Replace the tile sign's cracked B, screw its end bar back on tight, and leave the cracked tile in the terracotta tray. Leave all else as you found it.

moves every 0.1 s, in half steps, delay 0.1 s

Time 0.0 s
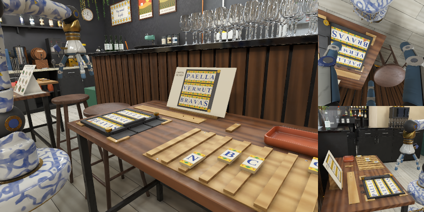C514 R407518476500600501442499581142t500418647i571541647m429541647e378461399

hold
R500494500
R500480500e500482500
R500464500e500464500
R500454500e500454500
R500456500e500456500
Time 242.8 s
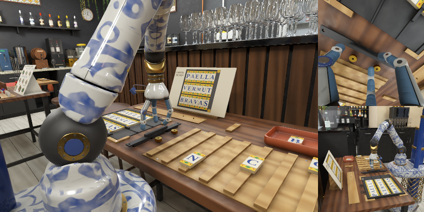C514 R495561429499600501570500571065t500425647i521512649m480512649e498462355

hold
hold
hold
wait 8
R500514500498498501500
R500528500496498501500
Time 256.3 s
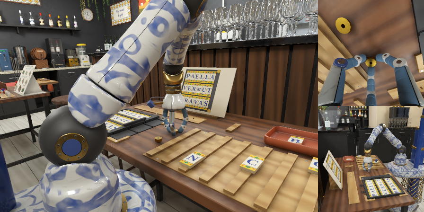C514 R511573430499600501525500597027t500478646i519511647m481511647e513473357

Rt500505500i495497500m505497500
Rt500501500i499499500m501499500
Rt500504498i494496497m506496497
Rt500508496i489494494m512493494
Rt500511495i486492492m515492492
hold
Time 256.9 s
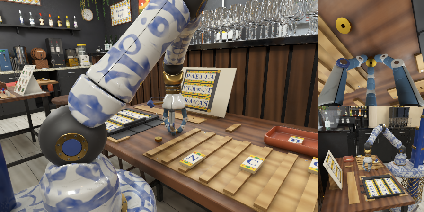C514 R511573431499600501525500597020t500481647i516509647m484509647e513473357

hold
R500478500
R500458500e493490485
R498444507500498500500e492488488
R494444521500490500500e492494500
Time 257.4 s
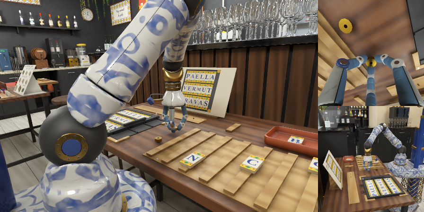C514 R511567431499600501524499597019t500482646i515509646m485508647e512471355

R483460541500458500500e505512522
R478480557500428500500e519534540
R472494571500412500500e522546558
R468496579500408500500e515552569
R467496583502406499500e506554574
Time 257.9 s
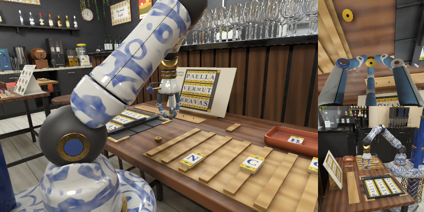C514 R507560442499600501481499598019t500482646i515509646m485508647e514476363

R467496583502406499500e496554575
R466496581501406497500e488554575
R466496581501408497500
R468496581502412499500
R469496575502416499500
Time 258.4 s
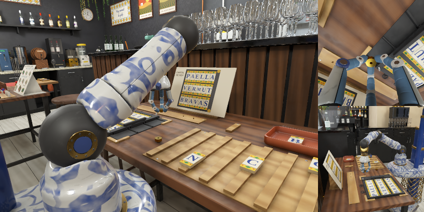C514 R498559463499600500414499550019t500482646i515509646m485508647e513491383

R476496560504432499500
R482496543504452499500
R493498523502474499500
hold
hold
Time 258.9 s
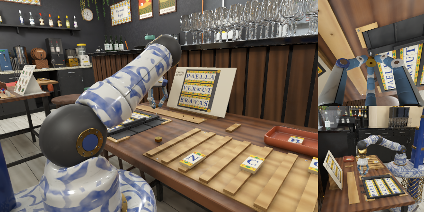C514 R493558477498600501400498499019t500482646i515509646m485508647e504499396

hold
hold
hold
hold
R499512498
R499526498
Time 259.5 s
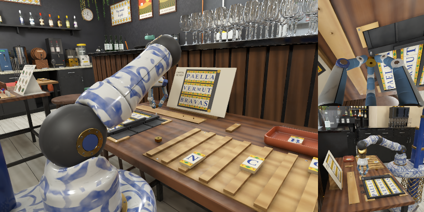C514 R493558477499600501400499499019t500482646i515509646m485508647e504499396

R500530500
R500522500e509514501
R500516500
R500512500t500510495i487492493m514494492
hold
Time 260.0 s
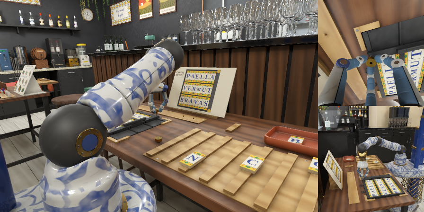C514 R493565477498600501400498499019t500482646i515509646m485508647e506502396

hold
hold
R500502500
R500508500
R500510500
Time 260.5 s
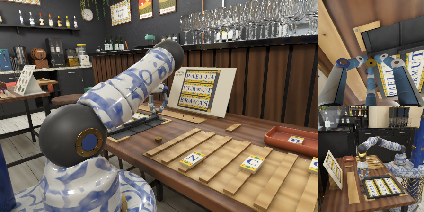C514 R493566477498600501400499499019t500482646i516509647m485508646e506502396

R500508500500508500500
R500504500500546500500
R500502500500586500500t500508497i489493494m511495495
R500500500500608500500t500509496i487494493e493488498
R500500500500614500500t500510496i485493493m512493494
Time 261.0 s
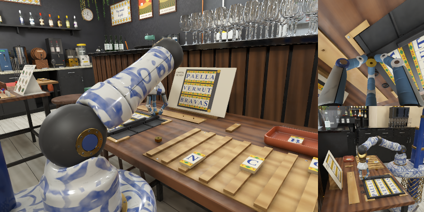C514 R493567477499600501408499539020t500482646i517508646m486509646e505501396

R500500500500614500500
R498500501501606502500i485494493
R500500500501568502500e497494499
R500500500500528500500
hold
